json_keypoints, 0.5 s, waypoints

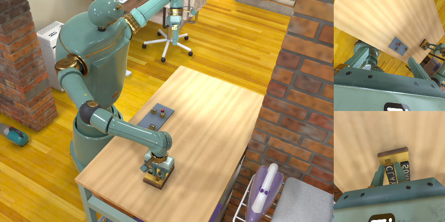R 651 -379 48, 2 1 -100, -100 -4 -2, 30. L 411 185 310, 22 -31 -92, 35 -86 37, 110. Base. Camera 1021 -1075 1185, -32 64 -70, 87 49 4
{"right": {"points": [649.5, -379.7, 168.3, 676.4, -377.7, 48.7, 626.2, -379.6, 47.9]}, "left": {"points": [384.7, 222.4, 420.6, 433.6, 128.9, 334.1, 388.5, 240.6, 285.4]}, "base": [0.0, 0.0, 0.000]}

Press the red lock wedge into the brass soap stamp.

{"right": {"points": [624.8, -335.0, 195.7, 645.5, -336.8, 76.0, 607.8, -330.1, 75.5]}, "left": {"points": [385.1, 223.1, 420.6, 434.0, 129.5, 334.1, 388.9, 241.3, 285.4]}, "base": [0.1, 0.0, 0.000]}
